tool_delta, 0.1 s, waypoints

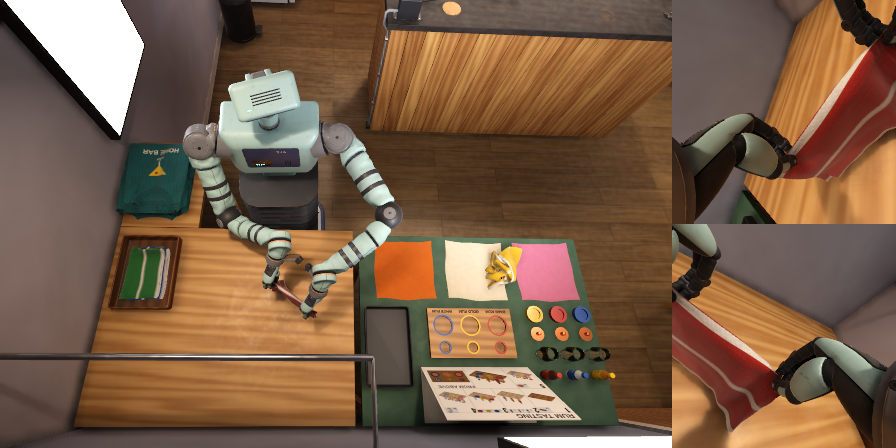R -168 1340 295, 9 99 -7, -59 0 -81, 0, tips 13 36 102, 17 49 104, 4 49 104. L -34 1342 200, 10 99 -8, 59 0 81, 1, tips 14 -36 103, 17 -48 105, 3 -50 104. Base. Camera 1495, 4 93 37, 100 -4 0

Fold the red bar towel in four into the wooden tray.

R531472493500504497499t501507496i500492497m500497499 L475531492499497497499t501490496i500509497m500502499 B500500500
